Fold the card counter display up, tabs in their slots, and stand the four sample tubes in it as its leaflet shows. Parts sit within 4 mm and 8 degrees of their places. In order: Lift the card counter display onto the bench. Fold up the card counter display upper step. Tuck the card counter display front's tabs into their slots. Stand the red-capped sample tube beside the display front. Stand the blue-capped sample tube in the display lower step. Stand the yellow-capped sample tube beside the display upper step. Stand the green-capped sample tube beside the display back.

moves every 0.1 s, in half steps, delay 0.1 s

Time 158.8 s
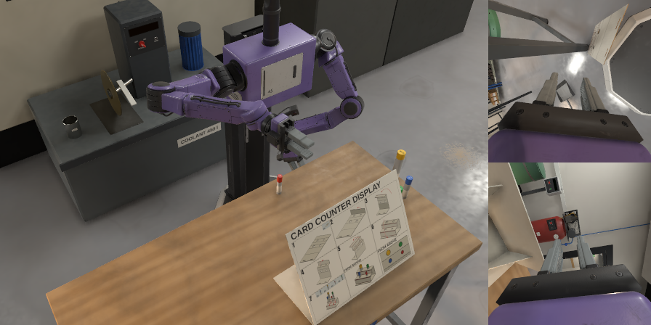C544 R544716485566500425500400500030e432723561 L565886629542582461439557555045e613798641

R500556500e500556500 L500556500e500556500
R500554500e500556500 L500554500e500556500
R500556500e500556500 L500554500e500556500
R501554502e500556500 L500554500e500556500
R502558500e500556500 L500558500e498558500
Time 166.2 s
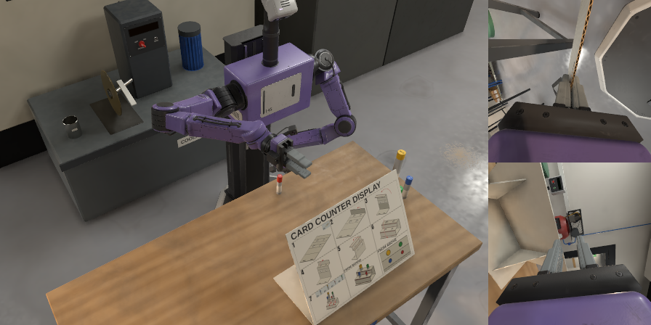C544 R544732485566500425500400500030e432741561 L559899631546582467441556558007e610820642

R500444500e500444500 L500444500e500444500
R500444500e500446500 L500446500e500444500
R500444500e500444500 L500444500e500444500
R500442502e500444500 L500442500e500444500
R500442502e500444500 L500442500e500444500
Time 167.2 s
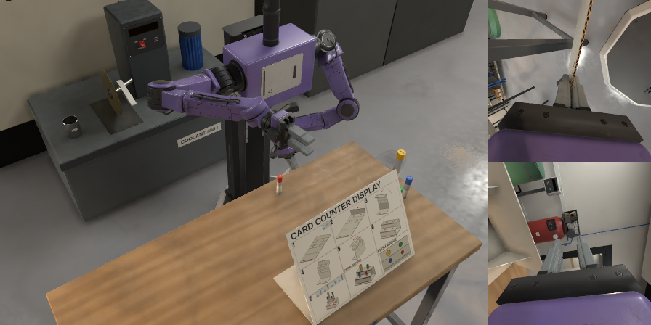C544 R544709485566500425500400500030e432716562 L559876631546582467441556558007e610795642

R500442500e500444500 L500444500e500444500
R500446500e500446500 L500446500e498444500
R500450500e498448500 L500450500e498446500
R500460500e499454498 L500460500e496450501
R502472500e499466498 L500472500e496464501
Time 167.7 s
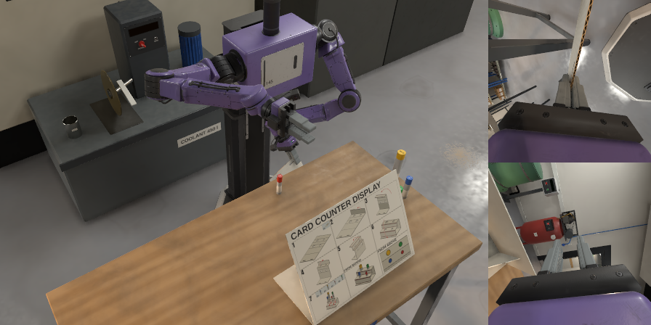C544 R544699485566500425500400500030e432707562 L559866631546582467441556558007e610786642

L500484500
hold
R500496500
hold
hold
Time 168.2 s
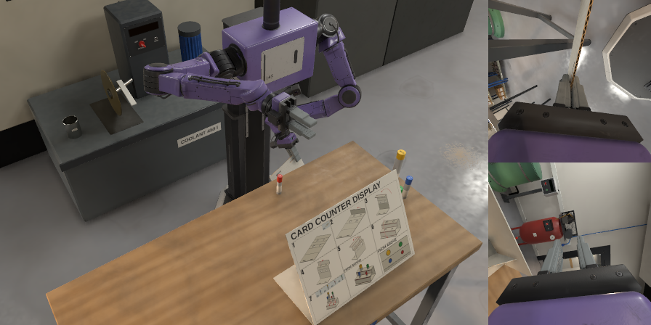C544 R544695485566500425500400500030e432703561 L559863631546582467441556558007e609782642

hold
B497500498
B488500490
B474500479
R492494508 L497498505498500500500 B459501467
L494496507 B448502458
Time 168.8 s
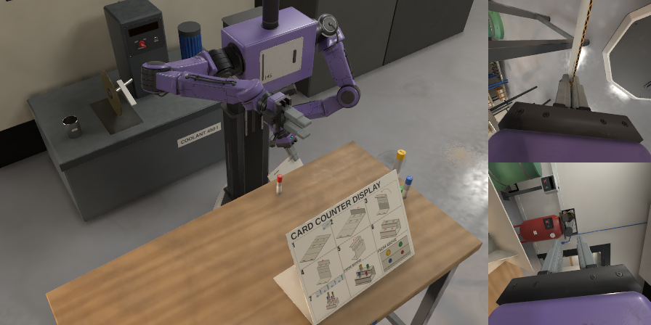C544 R536696488563500422500400500030e422703574 L555863635544583465443556560007e603782646

R488492514 B441503452
B438503452
R502500500 B439503454
B444502458
B453502464
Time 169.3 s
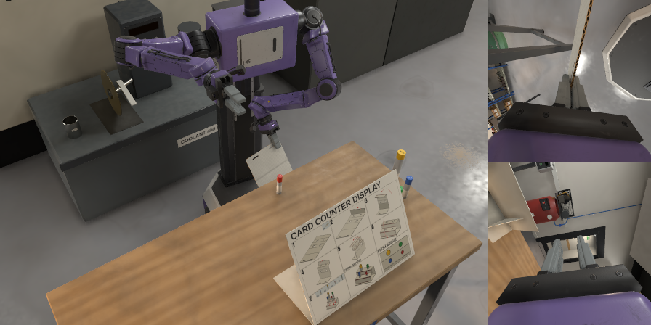C544 R490695517549500413500400500030e394704619 L535862657538582457454557569007e585782659

B466501474
R506502493 B481500486
R509506488 L503502495
hold
hold
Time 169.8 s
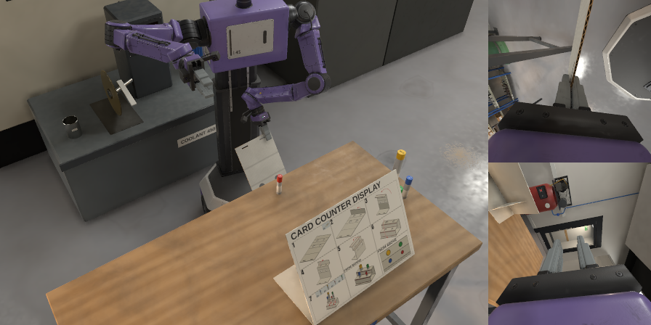C544 R475695531544500410500400500030e388703634 L528862667535582455459557571007e580782664

hold
hold
hold
R502500499
hold
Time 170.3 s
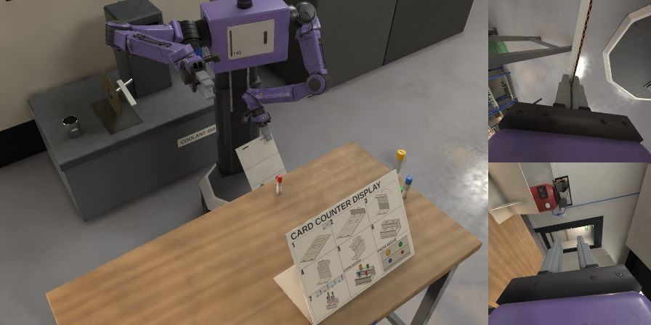C544 R475695530543500410500400500030e388703634 L528862667535582455459557571007e580782664

hold
hold
hold
hold
hold
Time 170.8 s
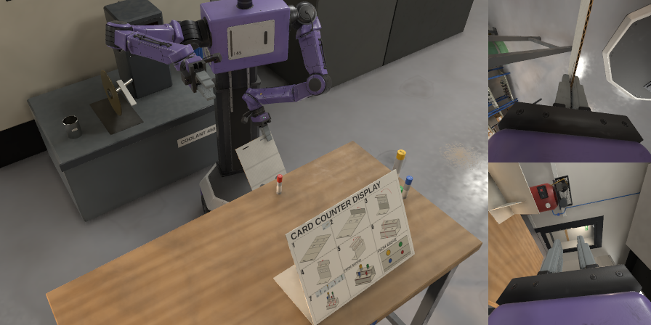C544 R475695530543500410500400500030e388703633 L528862667535582455459557571007e580782664

R511510505500494502500 L498476491500502516500
R520520511499488506500 L495450480500504531500
R531528518500482508500 L493426461501506544500e574420451
R536532519500480510500 L495414445502506548500e586402452
R540534520500478508500 L496406425502504550500e593386457
